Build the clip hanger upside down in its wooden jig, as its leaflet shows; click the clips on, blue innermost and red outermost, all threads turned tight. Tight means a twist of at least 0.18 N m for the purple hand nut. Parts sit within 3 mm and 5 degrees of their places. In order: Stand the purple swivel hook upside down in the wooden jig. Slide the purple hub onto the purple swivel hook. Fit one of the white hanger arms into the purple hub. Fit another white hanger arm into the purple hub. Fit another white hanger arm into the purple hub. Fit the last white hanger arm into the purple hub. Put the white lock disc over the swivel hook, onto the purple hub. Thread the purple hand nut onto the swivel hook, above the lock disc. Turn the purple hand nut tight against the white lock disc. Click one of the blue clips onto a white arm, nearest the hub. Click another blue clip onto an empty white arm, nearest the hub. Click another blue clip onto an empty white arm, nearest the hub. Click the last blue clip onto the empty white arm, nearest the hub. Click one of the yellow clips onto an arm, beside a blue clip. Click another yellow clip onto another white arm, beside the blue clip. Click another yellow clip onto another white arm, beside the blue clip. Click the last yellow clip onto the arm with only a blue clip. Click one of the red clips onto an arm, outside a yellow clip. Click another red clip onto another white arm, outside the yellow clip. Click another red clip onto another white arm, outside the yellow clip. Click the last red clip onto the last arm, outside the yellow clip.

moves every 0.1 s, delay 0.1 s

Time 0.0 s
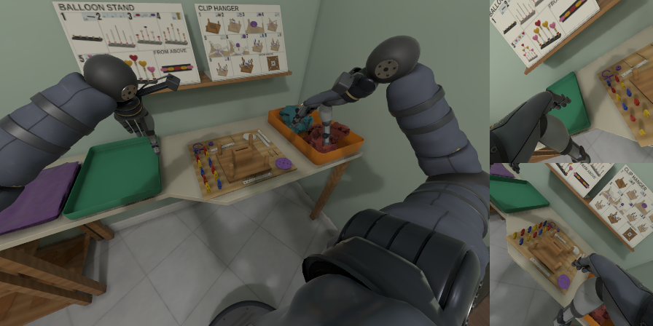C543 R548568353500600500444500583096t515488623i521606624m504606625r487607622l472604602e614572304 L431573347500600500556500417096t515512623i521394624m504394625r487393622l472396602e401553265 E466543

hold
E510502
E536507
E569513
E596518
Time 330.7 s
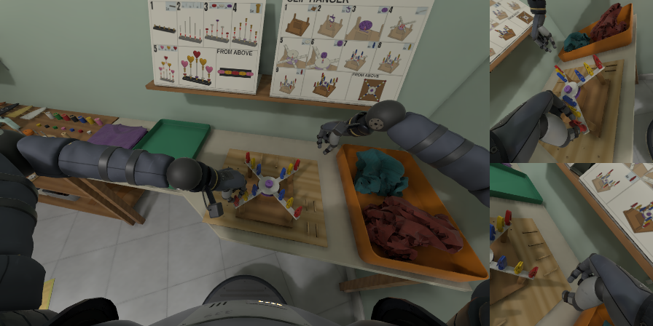C549 R571607357500600500468500595007t515531625i516563626m506544574r490540566l479539560e628569271 L492621313503600502418504443006t515467624i516438625m506455563r490457556l478459551e392555296 E500549

L500500500m500502505r500501503
Li500501500m500500507r500499504l500500503
L500495500r500500504
L500487500l500500502e501486500
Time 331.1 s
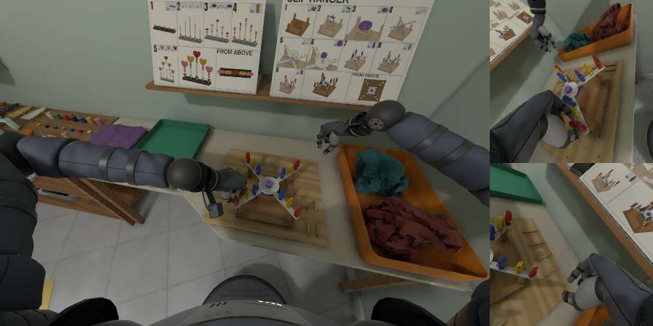C549 R571607357500600500468500595007t515531625i516563626m506544574r490540566l479539560e628569271 L492621313504600502418504443007t515469624i515436626m507457570r490459561l479461556e392555296 E500549

L498481501m500499502r500500502e499481498
L494478503l501500502e493483493
L483483511500498501500r500501501
L468493521499495501500r500501501l500500501
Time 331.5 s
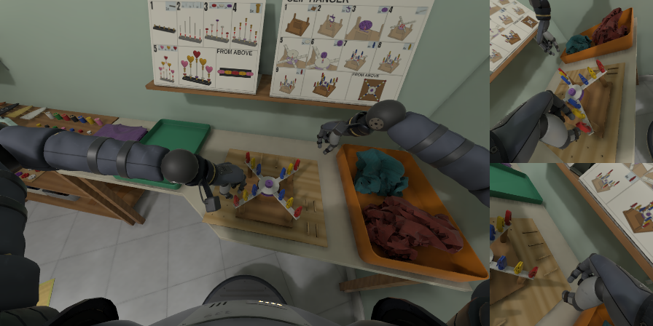C549 R571607357500600500468500595007t515531625i516563626m506544574r490540566l479539560e628569271 L491614314504600502418504443007t515469624i515437625m507456574r490459565l479461558e390549295 E500549

L458500529499494500500
L455503530499494500500
L455502530500494501500e481498476
L457502529500494501500e483497478
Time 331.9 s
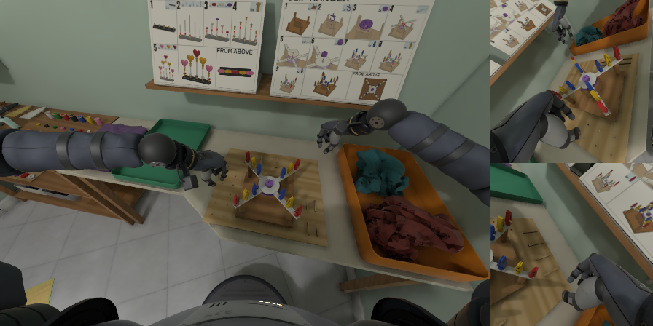C549 R571606357500600500467500595007t515531625i516563626m506544574r490540566l479539560e629569271 L475612325503600501422503437007t515469624i515437625m507456574r490460566l478461559e380547284 E500549

L457502529500494501500
L456503530499494502500
L456503530499494501500
L456502529500494501500
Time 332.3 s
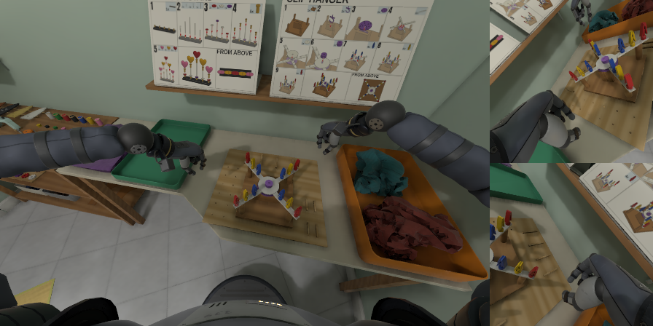C549 R571607357500600500467500595007t515531625i516563626m506544574r490540566l479539560e628569271 L456614338501600501428501430007t515469624i515437625m507456574r490460566l478461559e374548276 E500549

L460502526500495501500
L468501521500496501500
L480501514500497501500
L491500507
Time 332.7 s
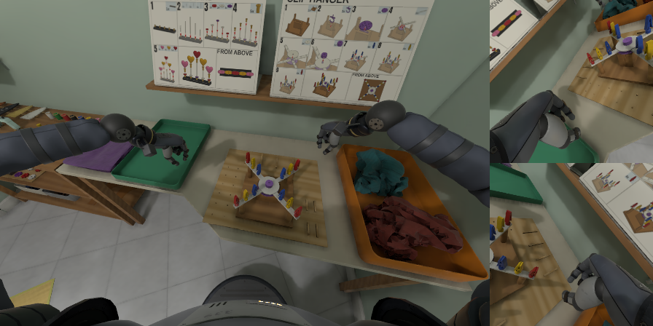C549 R571607357500600500468500595007t515531625i516563626m506544574r490540566l479539560e629569271 L439615349500600500434500425007t515469624i515437625m507456574r490460566l478461559e372550272 E500549

hold
hold
hold
hold
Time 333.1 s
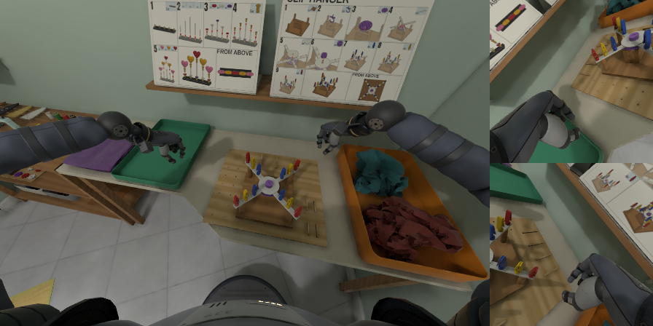C549 R571607357500600500468500595007t515531625i516563626m506544574r490540566l479539560e628569271 L436615351500600500435500424007t515469624i515437625m507456574r490460566l478461559e372550272 E500549

hold
hold
hold
hold
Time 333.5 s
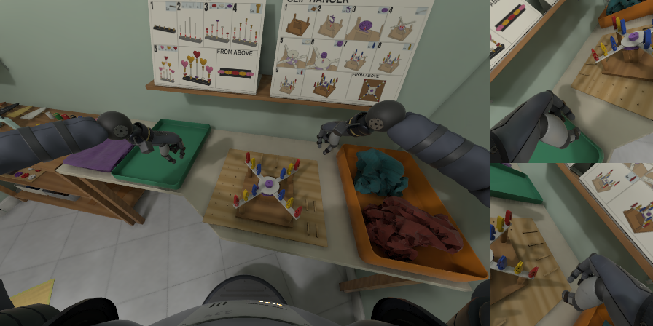C549 R571607357500600500468500595007t515531625i516563626m506544574r490540566l479539560e629569271 L436615351500600500435500424007t515469624i515437625m507456574r490460566l478461559e372550272 E500549

hold
hold
hold
hold
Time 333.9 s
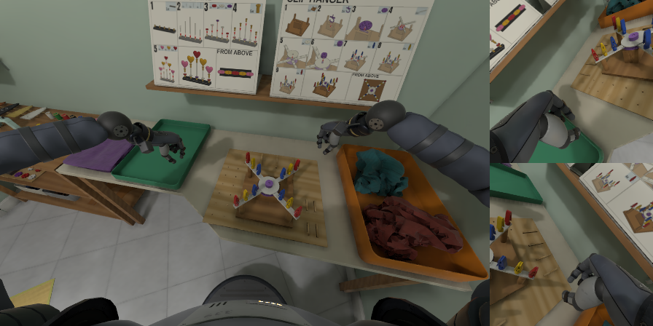C549 R571607357500600500468500595007t515531625i516563626m506544574r490540566l479539560e629569271 L436615351500600500435500424007t515469624i515437625m507456574r490460566l478461559e372550272 E500549

done
